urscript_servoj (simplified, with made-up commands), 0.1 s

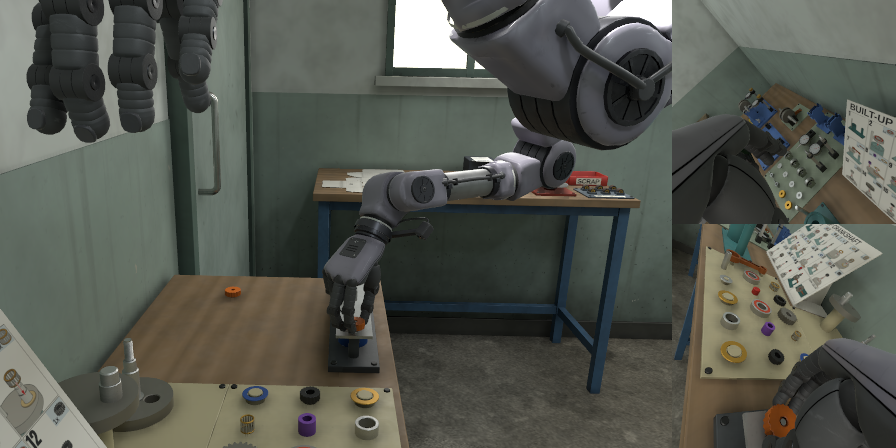R joints -31 6 121 22 -54 -25, 296 -245 76, 2 3 -100, 92 40 3, 26, tips 15 27 124, 22 67 125, 5 68 124, -12 43 56, -28 40 51. L joints 59 -7 79 144 110 -146, 679 184 465, 0 0 -100, -65 -76 0, 96, tips 15 12 123, 26 -105 124, 5 -106 125, -16 -106 122, -40 -102 103. Torso joints 603. Base. Camera 731 492 484, -45 -85 -27, -88 47 2
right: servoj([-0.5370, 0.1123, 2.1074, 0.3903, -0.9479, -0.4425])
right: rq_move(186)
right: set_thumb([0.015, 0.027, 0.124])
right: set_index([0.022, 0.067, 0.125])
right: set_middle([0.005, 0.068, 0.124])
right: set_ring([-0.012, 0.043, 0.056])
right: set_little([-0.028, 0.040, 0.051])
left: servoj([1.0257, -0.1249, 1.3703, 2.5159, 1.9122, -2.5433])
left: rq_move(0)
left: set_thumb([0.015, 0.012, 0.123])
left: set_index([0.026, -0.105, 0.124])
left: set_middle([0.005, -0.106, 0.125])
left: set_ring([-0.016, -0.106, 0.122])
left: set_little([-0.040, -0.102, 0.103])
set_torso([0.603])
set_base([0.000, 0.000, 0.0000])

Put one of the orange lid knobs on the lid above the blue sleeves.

right: servoj([-0.5489, 0.0406, 2.1073, 0.2654, -0.9178, -0.3454])
right: rq_move(222)
right: set_thumb([0.016, 0.030, 0.123])
right: set_index([0.022, 0.066, 0.125])
right: set_middle([0.005, 0.067, 0.123])
right: set_little([-0.028, 0.041, 0.051])
left: servoj([1.0251, -0.1255, 1.3713, 2.5146, 1.9121, -2.5440])
